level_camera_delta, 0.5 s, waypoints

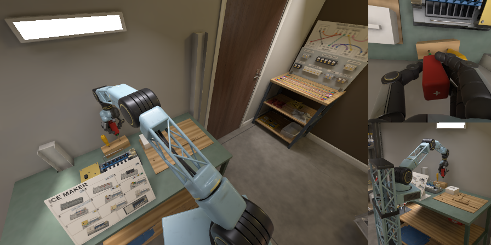R -495 717 704, -7 100 -2, -82 -7 -56, 37, tips 0 -25 175, 30 20 177, 0 35 179, -30 20 177. Base. Camera 929, 0 69 73, 100 0 0

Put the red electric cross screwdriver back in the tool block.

R500544500499500499485t500516494i500497499m500481496r500497498 B500500500
